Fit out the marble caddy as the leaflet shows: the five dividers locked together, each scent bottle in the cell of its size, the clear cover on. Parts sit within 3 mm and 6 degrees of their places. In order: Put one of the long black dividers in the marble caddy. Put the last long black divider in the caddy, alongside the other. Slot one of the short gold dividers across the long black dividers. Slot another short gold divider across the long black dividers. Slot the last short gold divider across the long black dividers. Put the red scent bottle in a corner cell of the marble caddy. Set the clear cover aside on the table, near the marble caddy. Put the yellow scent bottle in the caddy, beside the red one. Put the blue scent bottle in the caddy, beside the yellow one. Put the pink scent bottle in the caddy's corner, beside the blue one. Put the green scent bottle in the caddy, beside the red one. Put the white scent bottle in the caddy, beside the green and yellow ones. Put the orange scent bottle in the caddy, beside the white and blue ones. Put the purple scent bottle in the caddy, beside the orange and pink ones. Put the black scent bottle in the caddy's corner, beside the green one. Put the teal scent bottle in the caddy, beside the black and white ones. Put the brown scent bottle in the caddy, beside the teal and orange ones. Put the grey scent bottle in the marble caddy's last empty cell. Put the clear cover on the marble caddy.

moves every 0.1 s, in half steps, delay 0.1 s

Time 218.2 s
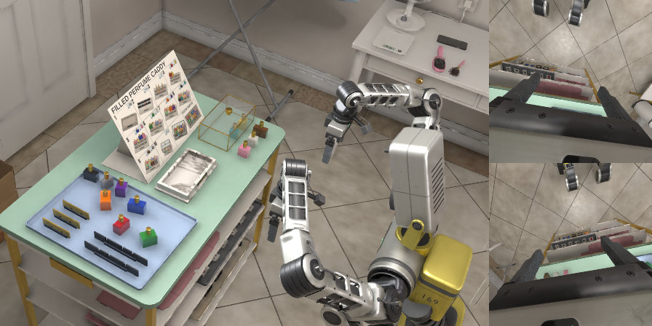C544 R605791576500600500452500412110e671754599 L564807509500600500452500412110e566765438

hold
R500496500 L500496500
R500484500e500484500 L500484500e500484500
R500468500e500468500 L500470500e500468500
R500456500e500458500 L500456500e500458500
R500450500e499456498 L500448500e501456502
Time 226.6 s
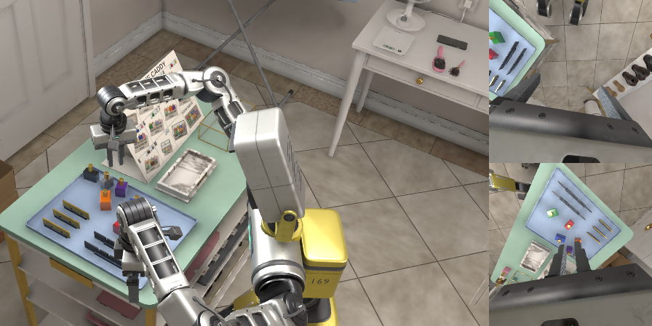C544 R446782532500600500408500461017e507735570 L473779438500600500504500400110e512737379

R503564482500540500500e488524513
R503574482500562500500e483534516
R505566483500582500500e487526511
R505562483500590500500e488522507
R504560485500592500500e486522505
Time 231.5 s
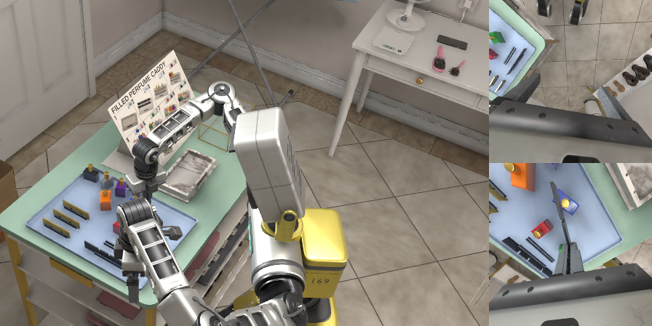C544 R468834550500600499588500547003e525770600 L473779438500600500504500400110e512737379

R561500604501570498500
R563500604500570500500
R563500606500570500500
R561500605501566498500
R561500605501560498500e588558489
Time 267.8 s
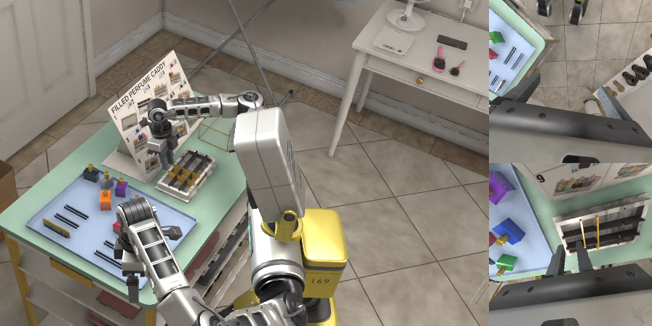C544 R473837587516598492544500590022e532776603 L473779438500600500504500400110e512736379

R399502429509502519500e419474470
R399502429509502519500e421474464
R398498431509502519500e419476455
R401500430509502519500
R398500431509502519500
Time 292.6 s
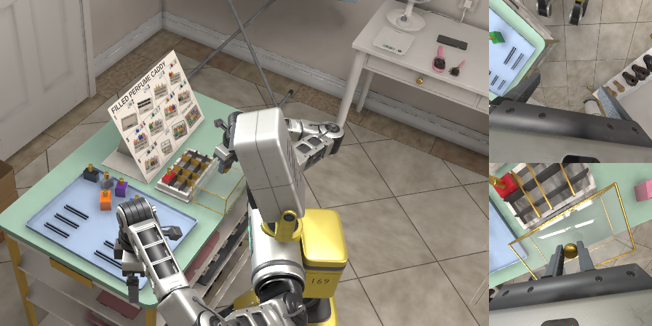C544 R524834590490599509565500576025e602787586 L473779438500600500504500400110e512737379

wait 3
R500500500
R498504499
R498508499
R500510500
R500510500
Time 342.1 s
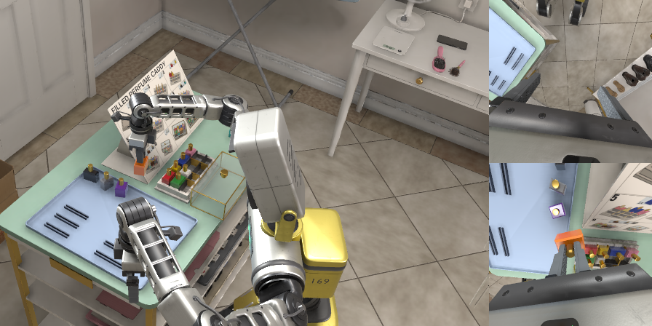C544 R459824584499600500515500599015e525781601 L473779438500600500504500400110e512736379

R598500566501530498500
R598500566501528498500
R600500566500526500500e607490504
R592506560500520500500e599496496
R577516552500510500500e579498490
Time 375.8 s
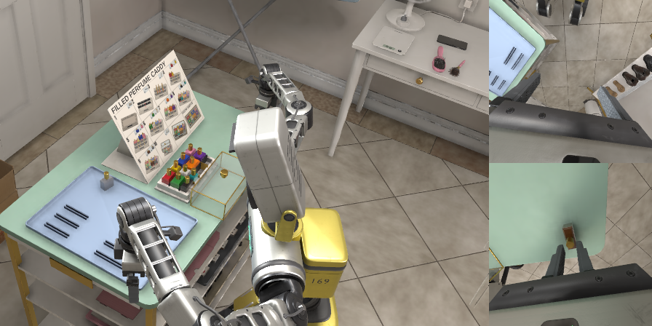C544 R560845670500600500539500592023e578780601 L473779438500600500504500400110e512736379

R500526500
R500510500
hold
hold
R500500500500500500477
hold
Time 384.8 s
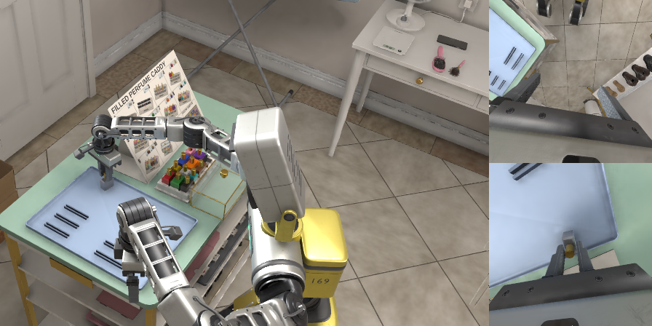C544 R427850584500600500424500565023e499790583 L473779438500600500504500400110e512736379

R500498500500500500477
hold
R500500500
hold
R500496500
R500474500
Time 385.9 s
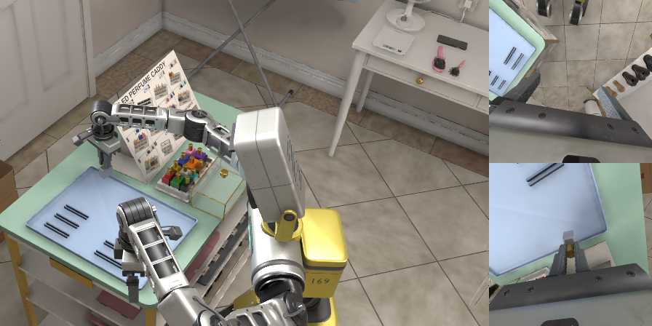C544 R428831584500600500424500565015e501782586 L473779438500600500504500400110e512736379

R577464492500494500500
R601486488499492498500
R616498486499490498500
R623500488499488498500
R625502498499488498500
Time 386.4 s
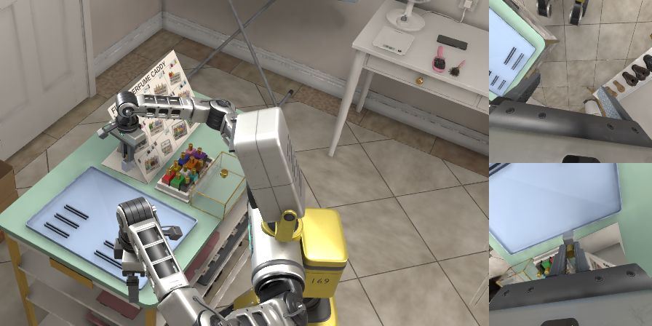C544 R449824581499600501420499561015e519782598 L473779438500600500504500400110e512736379

R623502513499488498500
R618502532499488498500
R611500549499488498500
R603500565498490499500e618488501
R593500579498490499500
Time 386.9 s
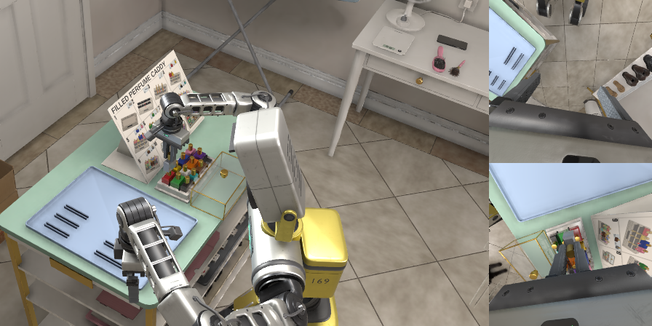C544 R482824587500600500414500551015e551777606 L473779438500600500504500400110e512736379

R584502589500490500500
R579504592501490498500
R571510583
R557522571
R537546547
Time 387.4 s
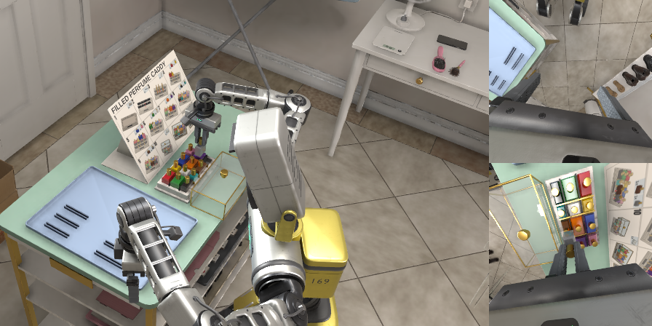C544 R505825610500600499410500544015e576775601 L473779438500600500504500400110e512736379

R520564526e514508495
R508556510
R501538502
R501518498
hold
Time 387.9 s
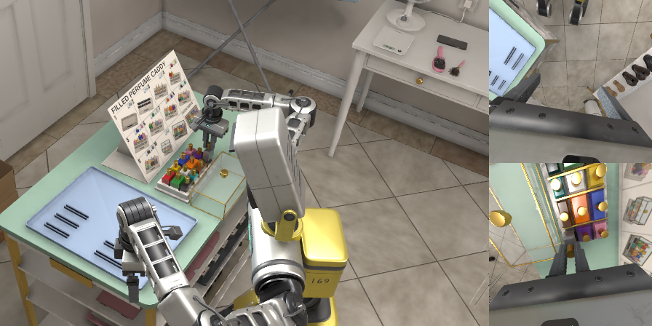C544 R510838617500600500410500544015e580775600 L473779438500600500504500400110e512736379

hold
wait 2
R498502499
R498506499500498500500
R498508499
R498508499
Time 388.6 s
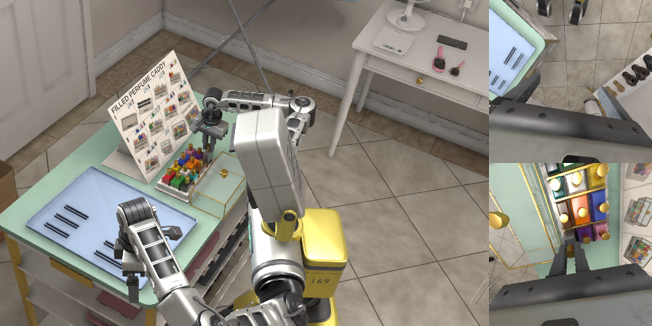C544 R510839617500600500410500543015e579775600 L473779438500600500504500400110e512736379

R500510500
R500512500
R500512500
R500510500
R500510500
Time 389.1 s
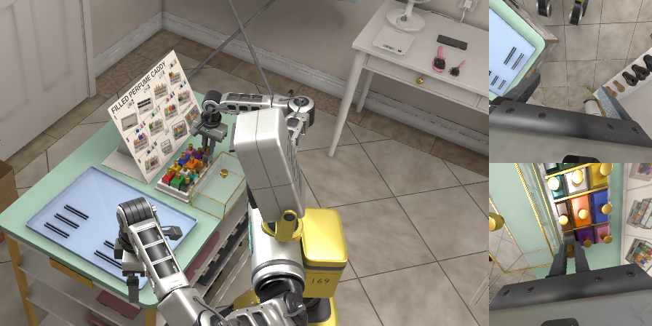C544 R510842617500600500410500543015e579775600 L473779438500600500504500400110e512736379

R500512500
R500512500
R502510501
R501510502
R499510502
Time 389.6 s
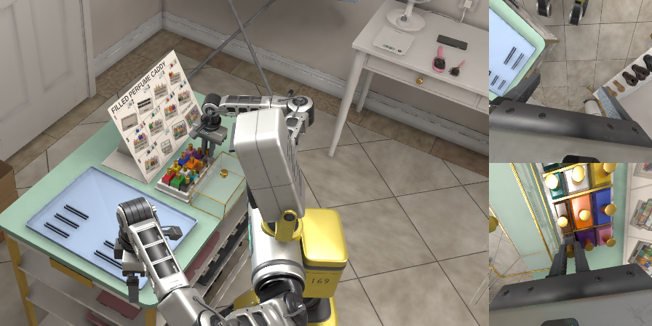C544 R510845617500600500410500543015e579775601 L473779438500600500504500400110e512736379

R500512500
R500512500
R500508500
hold
hold
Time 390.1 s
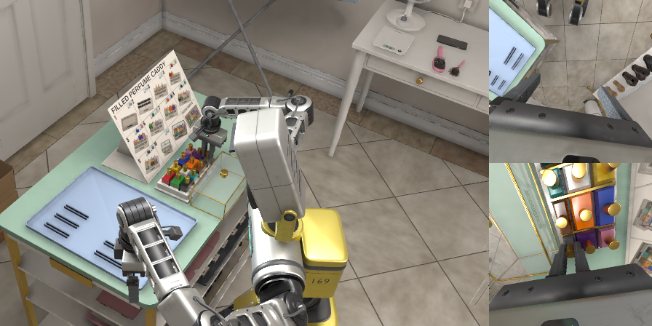C544 R510847617500600500410500543015e578775601 L473779438500600500504500400110e512736379

R500500500
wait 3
R500500500500500500510
R500500500500500500508
R500498500
R500472500
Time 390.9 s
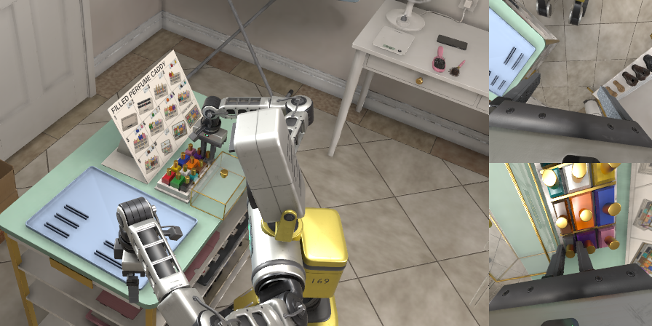C544 R510847617500600500410500543023e578775601 L473779438500600500504500400110e512736379

R500442500
R503424495
R506420487e512498495
R514436471e521502491
R526458451
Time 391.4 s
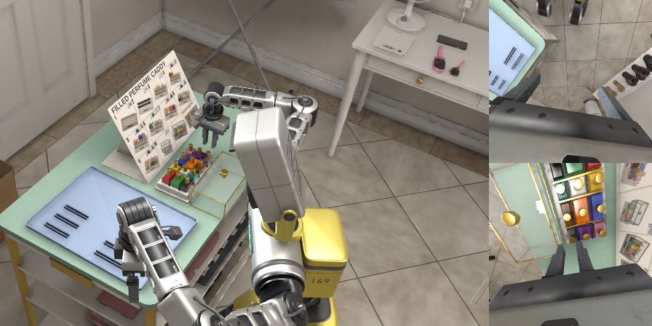C544 R511830615500600500410500543023e581774600 L473779438500600500504500400110e512736379

R538478427
R546494413
R546504413e554504469
R541508424
R526512449
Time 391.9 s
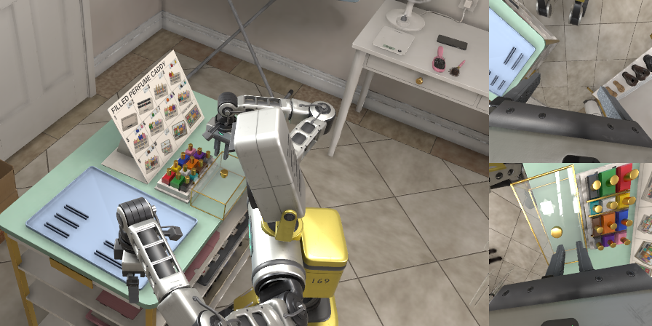C544 R522827595500600501410500543023e593774593 L473779438500600500504500400110e512736379

R514516473
R505512489
hold
hold
R502528499500500500517
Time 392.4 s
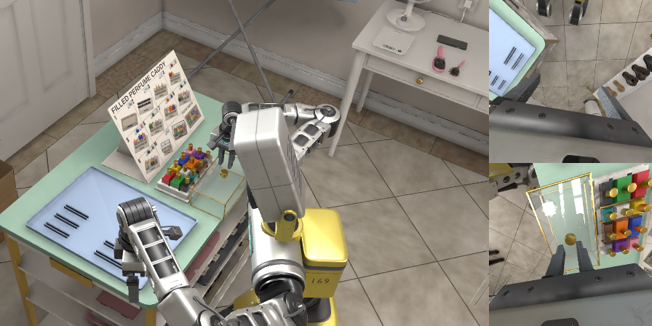C544 R525829589500600500410500543023e597774590 L473779438500600500504500400110e512736379

R503552495
R503554497
R501542498
R500524500e499508502
hold
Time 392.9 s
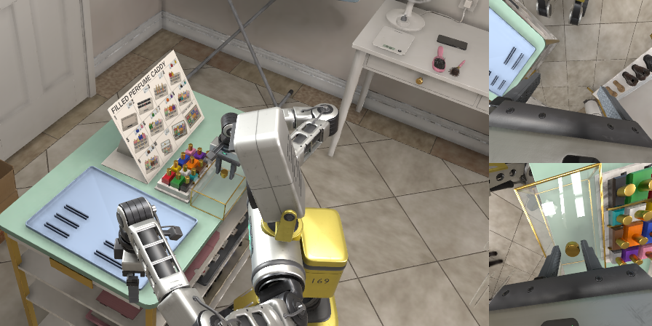C544 R525841589500600500410500543040e596773590 L473779438500600500504500400110e512736379

hold
hold
R500500500500500500460
hold
hold
hold
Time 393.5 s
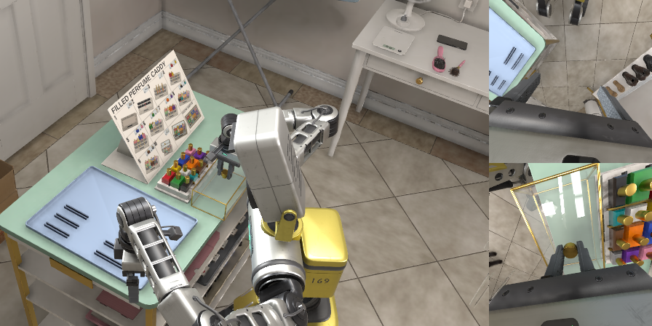C544 R525841589500600500410500543025e596774590 L473779438500600500504500400110e512736379

R500496500
R500476500
R500448500
R501418498
R498398501e498500501
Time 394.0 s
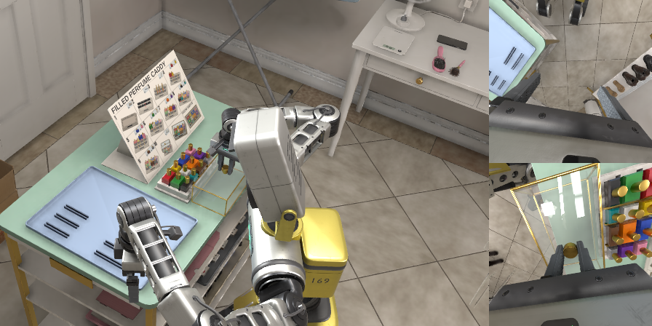C544 R525833589500600500410500543025e597774590 L473779438500600500504500400110e512736379

R484406506
R465428513
R439456527501500498500
R417478538501500496500
R403492544502500494500
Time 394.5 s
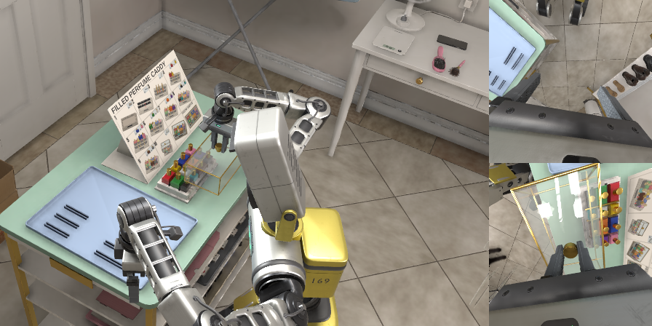C544 R516814593502600500410501543025e588772596 L473779438500600500504500400110e512736379

R399500545502500494500
R413516537
R434532528
R462552519
R483566510e487510503
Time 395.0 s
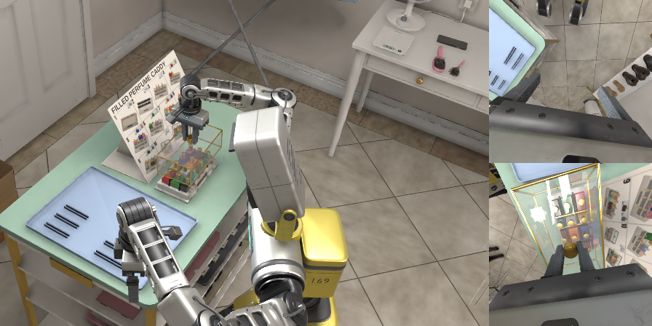C544 R493819603505600500410504543025e563773605 L473779438500600500504500400110e512736379

R495556505
R498534499500500500500
R502516499
hold
hold
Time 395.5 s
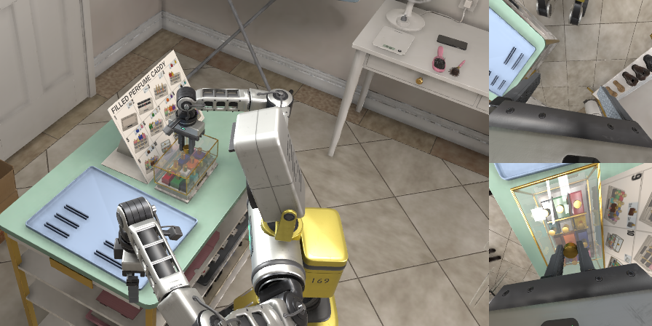C544 R492830603505600501410504543025e561774605 L473779438500600500504500400110e512736379

R500496500
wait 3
R500500500
R499504502
R499508502
R501506502
R506502502
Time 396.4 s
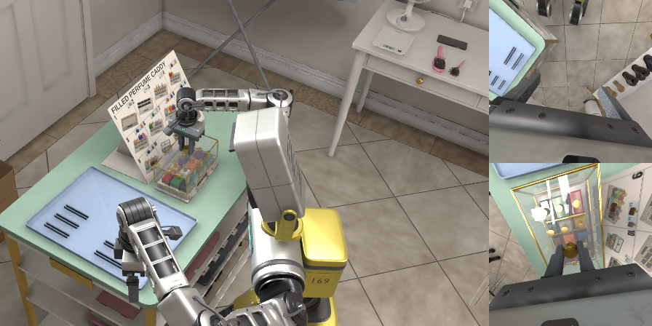C544 R492831604505600501410504543025e561774605 L473779438500600500504500400110e512736379

R510500503499500502500
R508504500500500506500
R508504500500502508500
R504504501
R502506501
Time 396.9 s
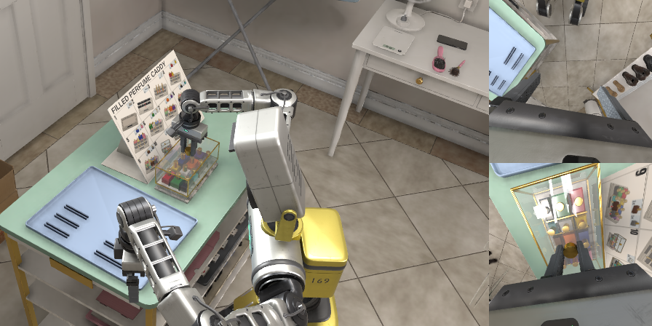C544 R494833604500600500410500544025e566773604 L473779438500600500504500400110e512736379

R498510499500500500500
R498510499
R498508499
R500508500
R500508500
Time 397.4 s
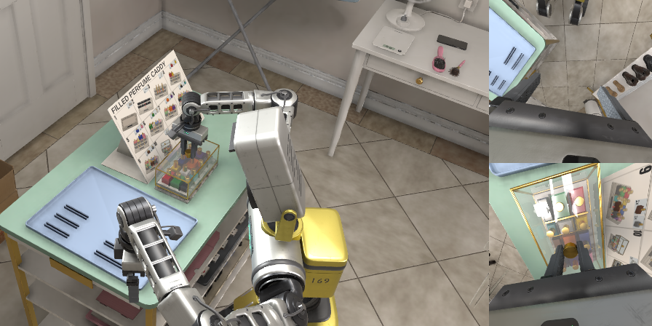C544 R493836604501600500410500543025e565773604 L473779438500600500504500400110e512736379

R500508500
R500506500
hold
hold
R500502500500500500515
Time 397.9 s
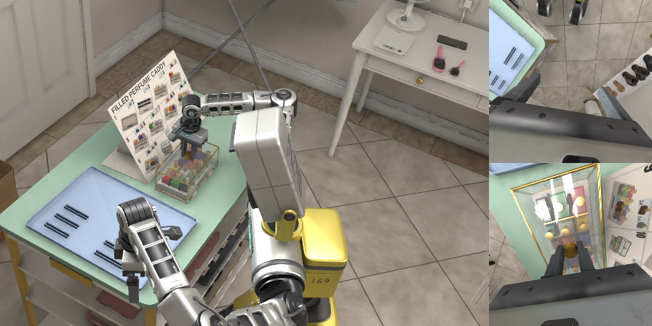C544 R494838604500600500410500543025e565773604 L473779438500600500504500400110e512736379

hold
hold
hold
R500482500
R500448500
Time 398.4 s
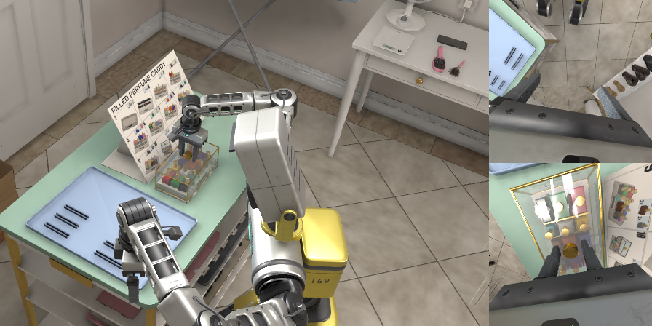C544 R494838604500600500410500543040e565773604 L473779438500600500504500400110e512736379

R503420497
R507408489
R519418474
R537440454e524502494
R546464446
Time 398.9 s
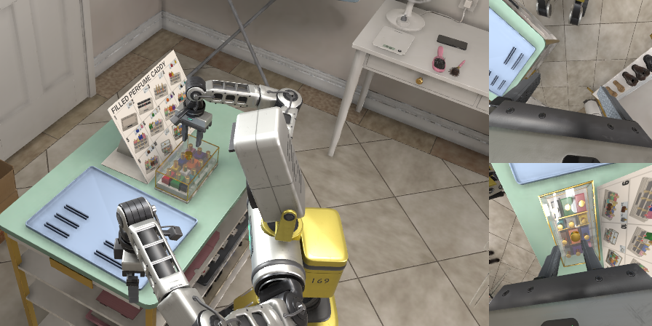C544 R497817600500600500410500543040e567772604 L473779438500600500504500400110e512736379

R541482447
R529494462
R513498483
R503500497
hold
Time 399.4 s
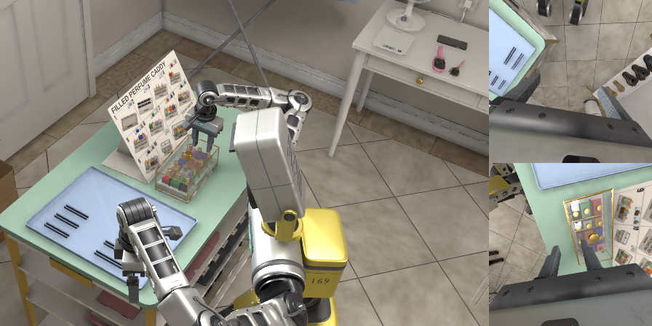C544 R504813590500600500410500543040e574772602 L473779438500600500504500400110e512736379

hold
hold
hold
hold
hold
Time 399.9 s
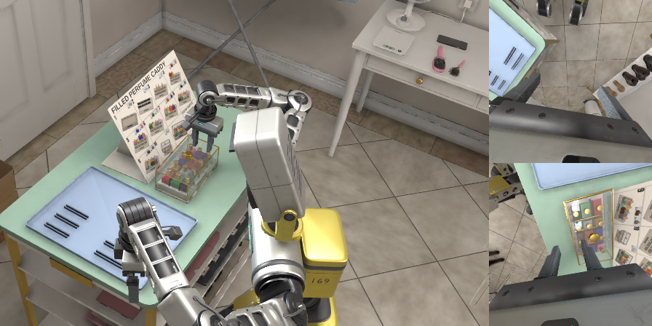C544 R504813591500600500410500543040e574772602 L473779438500600500504500400110e512736379

hold
hold
hold
hold
hold
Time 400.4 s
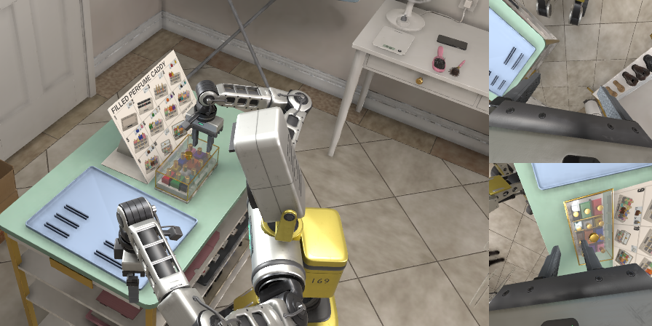C544 R504813591500600500410500543040e574772602 L473779438500600500504500400110e512736379

done
